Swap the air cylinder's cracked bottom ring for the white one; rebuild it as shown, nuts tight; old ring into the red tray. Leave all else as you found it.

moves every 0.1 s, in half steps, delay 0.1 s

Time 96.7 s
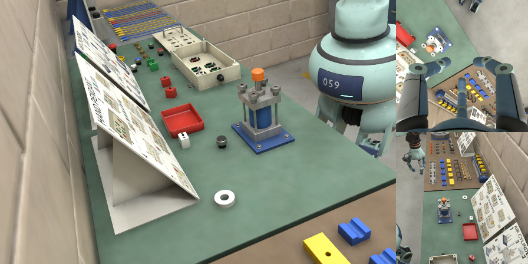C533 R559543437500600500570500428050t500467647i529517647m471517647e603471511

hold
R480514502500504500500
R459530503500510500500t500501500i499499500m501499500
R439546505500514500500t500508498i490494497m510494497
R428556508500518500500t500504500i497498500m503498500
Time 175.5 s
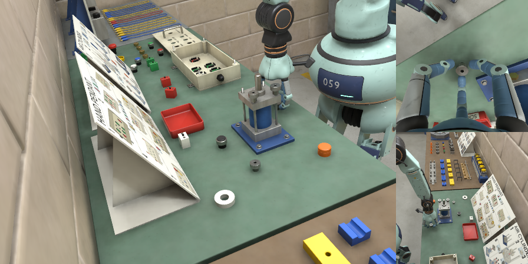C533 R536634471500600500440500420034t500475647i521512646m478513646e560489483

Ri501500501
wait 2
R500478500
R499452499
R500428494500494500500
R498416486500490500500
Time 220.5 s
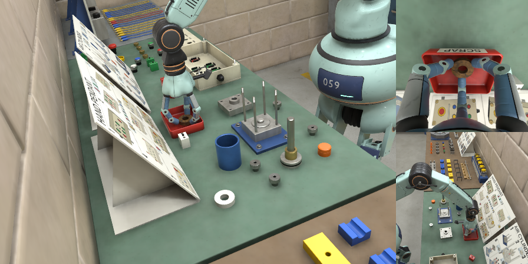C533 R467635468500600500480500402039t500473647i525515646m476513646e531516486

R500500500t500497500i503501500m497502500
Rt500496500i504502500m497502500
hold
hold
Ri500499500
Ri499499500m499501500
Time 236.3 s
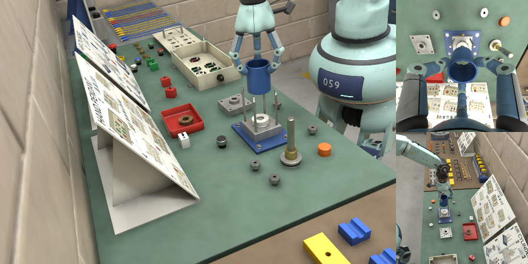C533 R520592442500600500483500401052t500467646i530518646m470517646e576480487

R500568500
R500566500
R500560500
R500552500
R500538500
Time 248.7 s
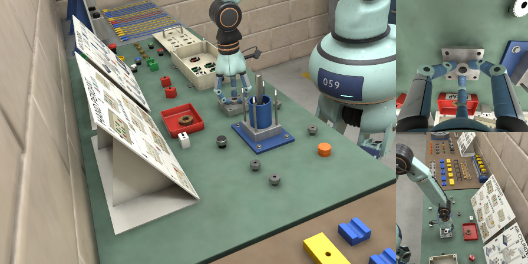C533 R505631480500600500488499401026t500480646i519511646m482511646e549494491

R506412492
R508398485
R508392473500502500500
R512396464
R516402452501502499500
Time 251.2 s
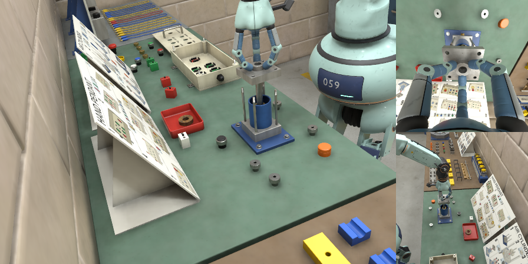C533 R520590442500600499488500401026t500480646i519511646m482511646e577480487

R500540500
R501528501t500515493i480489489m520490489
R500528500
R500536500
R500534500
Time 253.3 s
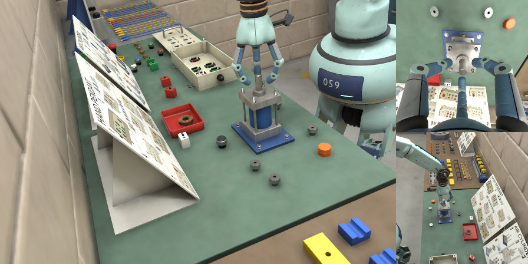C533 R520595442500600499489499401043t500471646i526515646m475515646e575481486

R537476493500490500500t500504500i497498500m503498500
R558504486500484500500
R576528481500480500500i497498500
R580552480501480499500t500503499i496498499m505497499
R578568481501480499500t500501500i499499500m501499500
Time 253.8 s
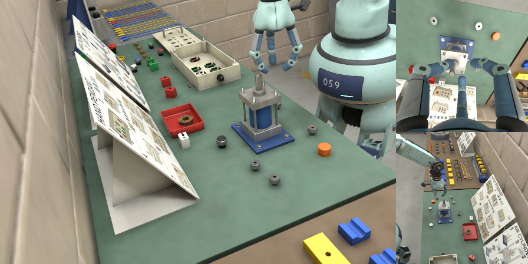C533 R532591439499600499499499400037t500474646i523513646m477513646e582477489

R570578484500480500500t500505498i494497498m506496498
R561586486499482499500t500499501i500500501m499501501
R546590490499484499500
R531592492499486499500t500497501m497502501
R516576496499492499500
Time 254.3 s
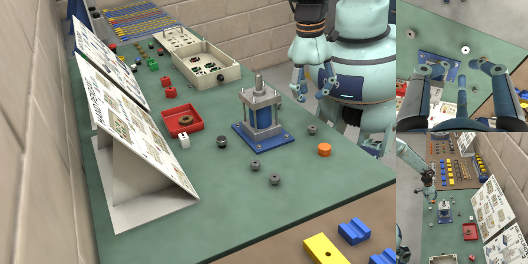C533 R549613434500600500517500401032t500476646i521512646m480512646e580482478

R507558499500496500500
R503528500
hold
R500500500
hold
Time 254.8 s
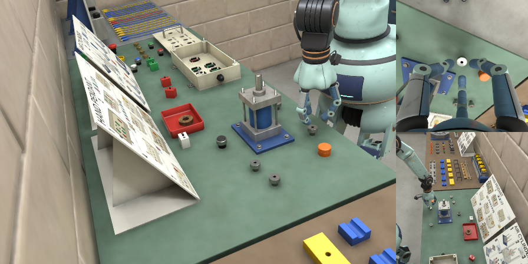C533 R552625434500600500521500402034t500474646i521512647m478513646e576487470

R500504500
R499520501
R499538501
R499542499
R499532499t500505500i496498500m504497500
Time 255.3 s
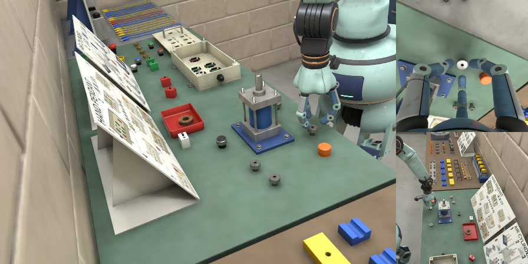C533 R551630434500600500521500402034t500474646i521512647m478513646e573490467

R500518500
Rt500505500i495497500
Rt500505500i495497500m504498500
R500498500499498499500t500505500i495497500m504498500
Rt500505500i495497500m504498500
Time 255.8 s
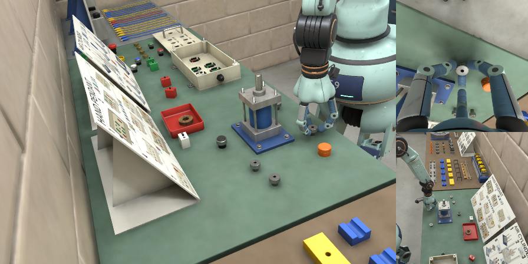C533 R551634434500600500521500402024t500480646i517510647m482510647e571493464

R500500500500500500500t500502499i496497498m504498498
Rt500507496i489494494m510494494
Rt500512494i484491490m516491491
Rt500513494i484491490m516491491
Rt500512494
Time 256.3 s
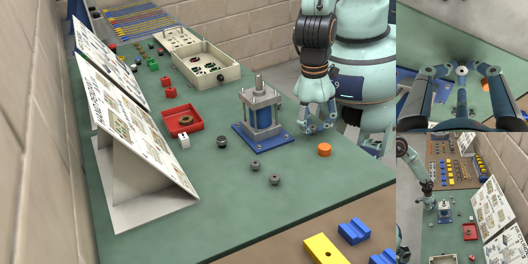C533 R551634434500600500521500402019t500482646i515508647m484509646e571493464

R500496500
R497472500500498500500
R491446503500494500500
R480424505500488500500
R469408505500484500500
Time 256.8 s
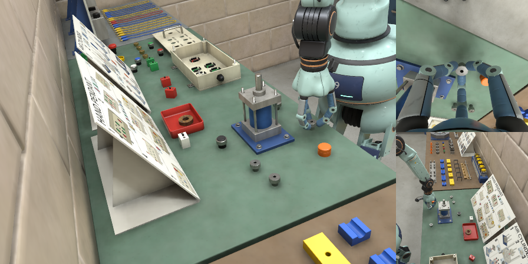C533 R550628434500600499524499403019t500483646i514509646m484508646e574489468

R459404506500482500500
R452404504500480500500
R449410507500480500500
R447414506501480501500
R450424506501480501500
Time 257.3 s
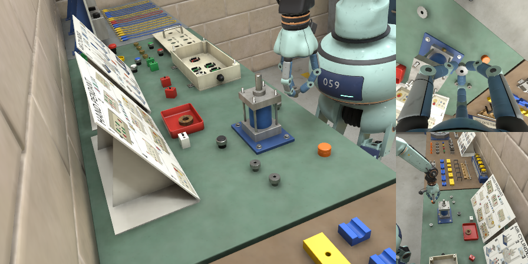C533 R539603436500600499540499408019t500483646i514509646m484508646e580480483

R456442506500482500500
R469478505501488499500i486490491m517493491
R480508502
R492532500501498501500
R499538499
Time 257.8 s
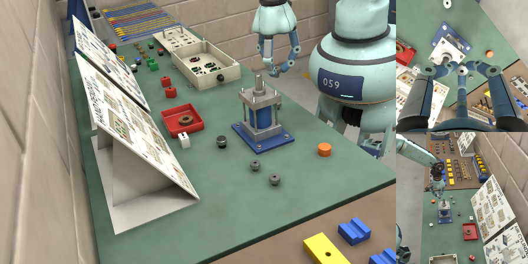C533 R529592437501600500552499414019t500483646i515508646m484509646e580479486

R501526499i484491491m515491492
hold
hold
hold
R501510501
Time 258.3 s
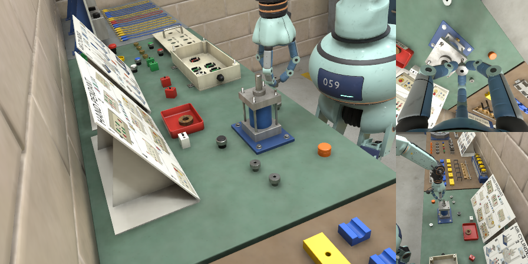C533 R529597437500600500552500415019t500483646i515508646m484509646e578480484

R501520501
R500524500
R500522500
R500514500
hold
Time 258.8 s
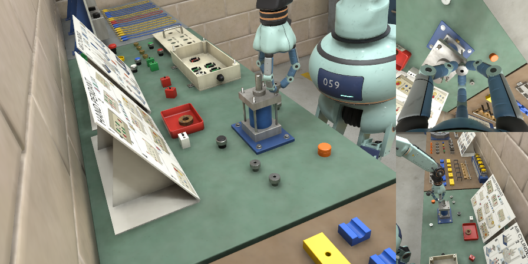C533 R529602437500600500552500415019t500483646i515508646m484509646e576481482

hold
R500500500500528500500
R500500500500558500500
R500500500500582500500
R500500500500598500500
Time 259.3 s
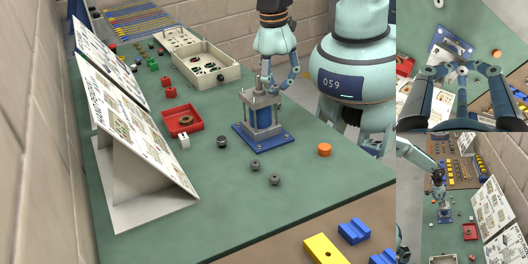C533 R529603437500600500533500406019t500483646i515508646m485509646e576482482

R500500500500608500500
R500500500500600500500t500509496i488494494m511493494
R500500500500564500500t500503499i496498498m504498498
R500500500500516500500t500499500i501500500m499500500
R500500500500460500500t500497500i503501500m497501500
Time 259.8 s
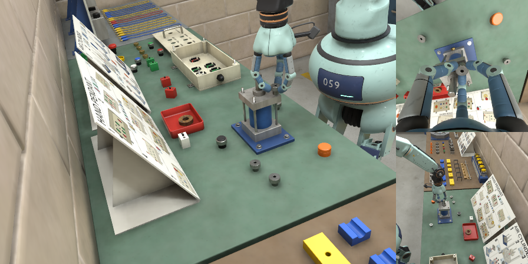C533 R529603437500600500453500412020t500483646i515508646m484510646e576482482

R500500500500414500500t500496500i503502500m497502500
R500500500499396499500
R500500500499392499500i502501500m499501500
R500500500500394500500t500499500i502501500
R500500500500398500500t500504500i495498500m503498500
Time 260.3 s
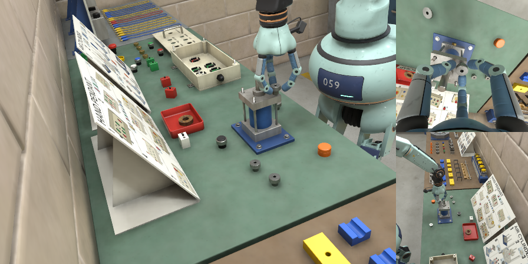C533 R529603437500600499521499402028t500478646i519510647m481512646e576482482

R500500500500436500500i495498500
R500500500499478501500t500504500m503498500
R500500500499496501500t500499500i495497500m503498500
R500500500500506500500t500503499i496497498m503498499
R500500500501544499500t500508496i490494494m509495495
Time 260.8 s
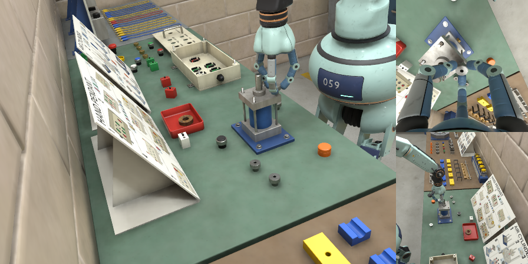C533 R529603437500600499565499424022t500481647i516509647m483510647e576482482

R500500500500586500500t500513494i485491490m515491491
R500500500500606500500t500513494i484492490m515490491
R500500500500610500500i484492491
R500500500500608500500
R500498500500600500500t500509496i488494494m510493494
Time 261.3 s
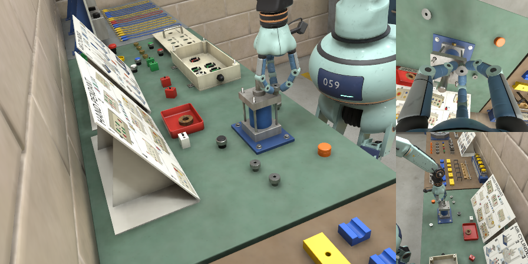C533 R529603437500600499497499400019t500483646i515508646m485510646e576482482

R499498501500562500500t500503499i496498498m504497498
R499500501500516500500t500499500i501500500m499500500
R501500501500460500500t500497500i502501500m497501500
R501500501500416500500t500497500i502501500m497501500
R500500500500396500500
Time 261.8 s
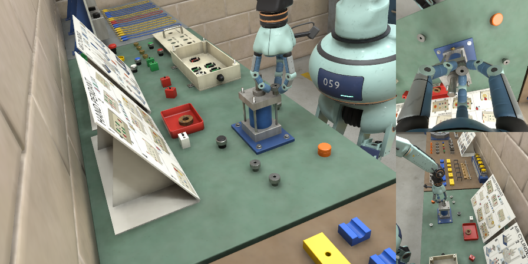C533 R529603437500600499463499407023t500481646i517509647m483511646e576482482

R500500500500392500500m499501500
R500500500500392500500t500499500i502502500
R500500500500400500500t500504501i495498500m503498501
R500500500500438500500i495498500m503498501
R500500500500478500500t500504500m503498500
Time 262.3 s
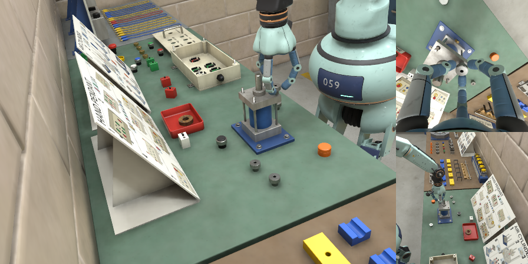C533 R529603437500600499557499418026t500479646i518510647m481511646e576482482

Rt500500499i499500500
R500500500500506500500t500506497i493496496m507496496
R500500500500544500500t500511495i487492493m513493493
R500500500500586500500m512493494
R500500500500604500500
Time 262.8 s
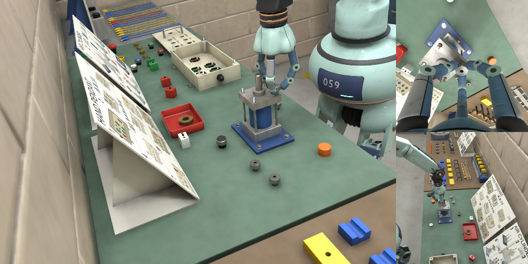C533 R529603437500600499554499416020t500482646i515508647m484510646e576482482

R500500500500608500500t500510496i486493493m512491494
R500498500500608500500t500512495i484492492m513490493
R500498500500600500500t500513494i483491490m515489491
R500500500500562500500
R500500500500522500500
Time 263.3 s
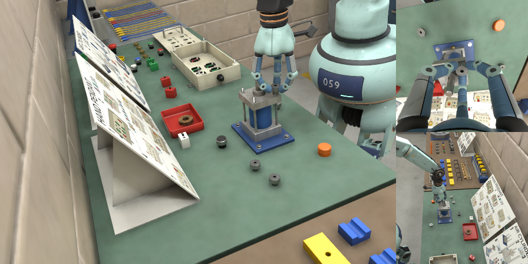C533 R529603437500600499469499405019t500483646i515508647m485510646e576482482

Rt500511495i485492492m512491493
Rt500509496i488494494m510492495
Rt500507497i491495495m507494496
Rt500502499i497498499m503498499
Rt500499500i501500500m499500500
Rt500497500i502501500m498501500
R499496501t500495500i504502500m496502500
R499474501t500494500i505504500m494502500
R500450500t500496500m496501500
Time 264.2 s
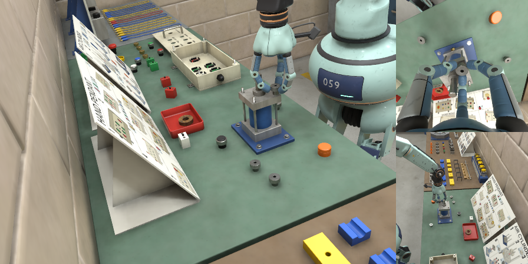C533 R529603437500600499452499412025t500480647i518509647m482511646e576482482

R501440501i502502500m498500500
R501442507t500499500i502501500m499500500
R504462521501496499500t500499500
R507486540501492499500
R511518561500488500500
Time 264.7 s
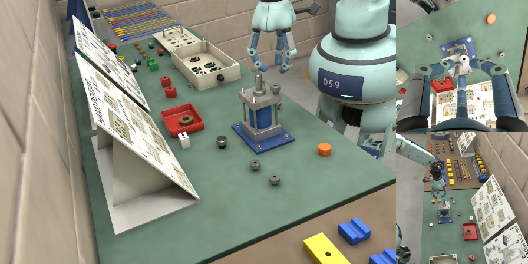C533 R530589439500600499453499412034t500475647i522513647m478512646e582477489

R513540575500486500500
R516558581500484500500
R515566577500484500500
R512574571500484500500
R511580564501486501500
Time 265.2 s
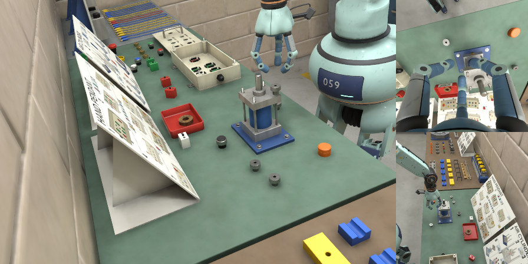C533 R533600458500600499465499406035t500475647i522513647m478513647e583476494

R508582550501488501500
R509584538501490499500
R505572523501492499500
R501552510
R501528504
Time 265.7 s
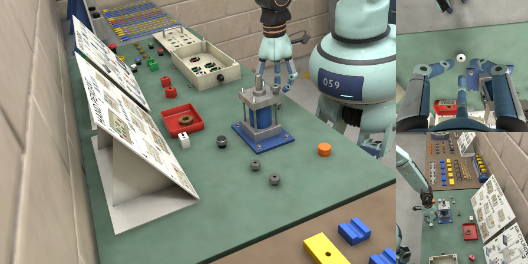C533 R536622471501600499476500403035t500475647i522513647m478513647e570482489

hold
hold
hold
R500520497
R500540497
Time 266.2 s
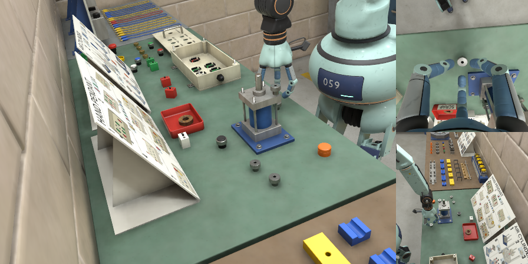C533 R536626471500600500476500403035t500475647i522513647m478513647e567483488

R499542499
R499532499t500505500i495497500m504498500
R500518500
Rt500505500i495497500m504498500
Rt500505500i495497500m504498500
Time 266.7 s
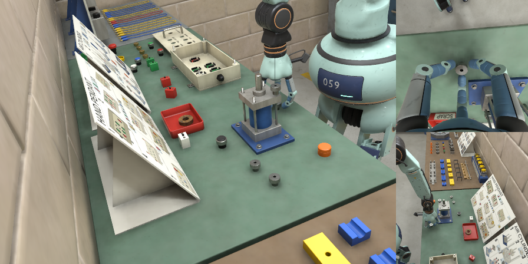C533 R536634471500600500476500403029t500478647i519511647m480511647e560489483

R500498500499498501500t500505500i495497500m504498500
R500500500t500503500i495497500m504497500
R500500500500500500500t500503498i495497497m504497498
Rt500508496i489494493m511494494
Rt500513493i484491489m517491490
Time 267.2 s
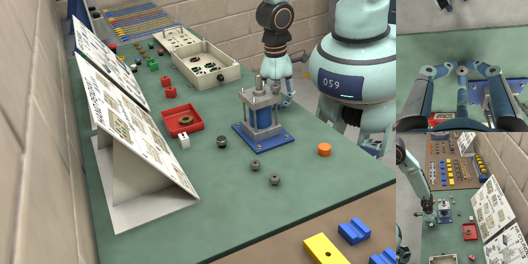C533 R536634471500600499477499403022t500481647i516509648m483510647e560489483

Ri484491490
Rt500513494i484492491
R500496500
R499472499m515491492
R497444494500496500500
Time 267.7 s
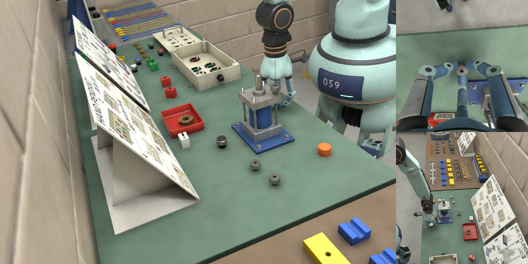C533 R536634471500600499477499403019t500483646i515508646m484510646e560489483

R492420486500492500500
R487406477500488500500
R480400467500486500500
R476404460500484500500
R473408454501482499500
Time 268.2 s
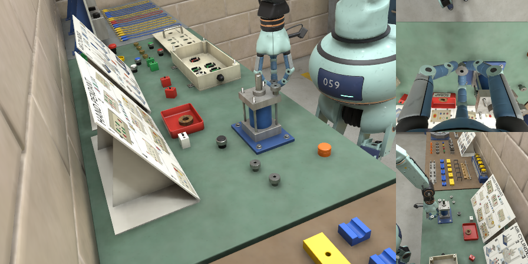C533 R533612466499600499484499401019t500483646i515508646m484510646e576479492

R470414451501484499500
R470428451500484500500
R473446454500486500500m514490491
R480480467500490500500
R488512481500494500500
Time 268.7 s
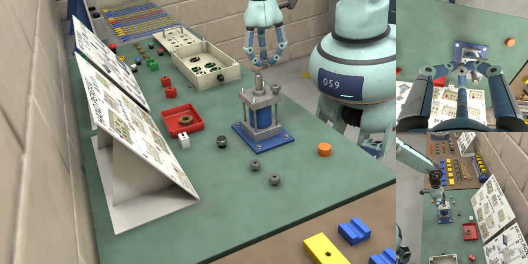C533 R525591453500600500500500400019t500483646i515508646m484509646e582476494

R496532493
R500538497
R500526500
Rt500510495i487493493m512492493
Rt500508496i489495495m510493495
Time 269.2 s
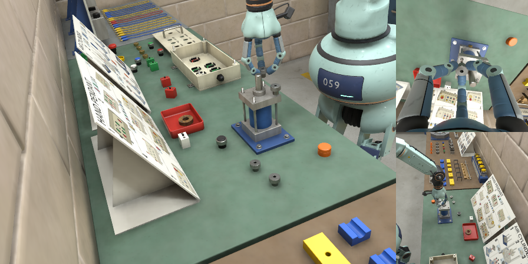C533 R524597451500600500502500400019t500483646i515508646m484509646e578479490

hold
R500502500t500509496m510494495
R503512500
R503520500
R501522501
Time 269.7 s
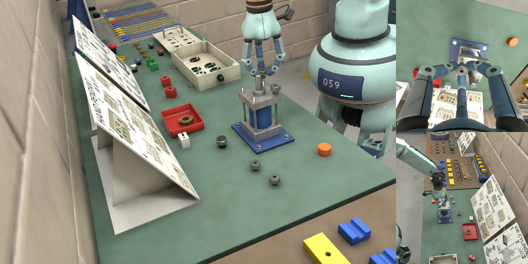C533 R524598451500600500502500400020t500482646i515509646m484509646e577479489

R500522500
R501514501
hold
Ri489493494m512493494
Ri490494495m511493495
R500500500500504500500t500510495i487492493m514492493
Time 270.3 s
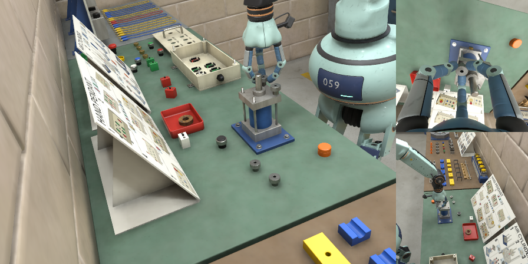C533 R524603451500600500502500400020t500483646i515509646m483509646e575480488

R500500500500528500500t500512495i485492492m515491492
R500500500500556500500t500508497i489494495m511493495
R500500500500582500500
R500500500500600500500
R501500501500606500500t500509496i488494494m511492494
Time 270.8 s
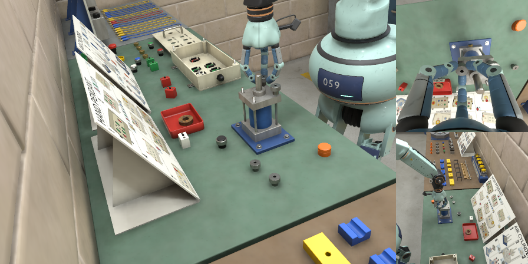C533 R524603451500600500465500406020t500483646i515508646m484510646e575480488

R501500501500598500500t500507496i490495495m509493495
R501500501500562500500t500502499i496498499m503497499
R501500501500518500500t500498500i501500500m499500500
R501500501500460500500t500496500i502501500m497501500
R500500500500414500500t500496500i503502499m496502499
